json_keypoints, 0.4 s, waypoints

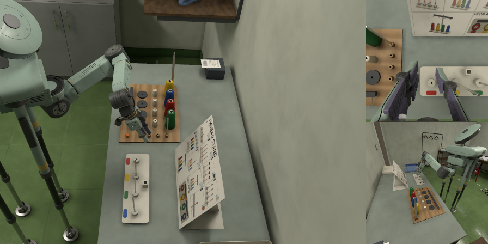R 564 -289 988, 38 -15 -91, -36 -93 0, 32. Base. Camera 230 -1210 2187, 33 58 -74, 91 -41 8
{"arm": {"points": [518.5, -271.2, 1097.6, 573.2, -264.6, 987.8, 554.7, -313.2, 988.0]}, "base": [0.0, 0.0, 0.000]}

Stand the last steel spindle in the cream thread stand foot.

{"arm": {"points": [642.3, -170.8, 1096.1, 697.1, -164.0, 986.4, 678.7, -212.7, 986.6]}, "base": [-0.1, 0.1, 0.000]}
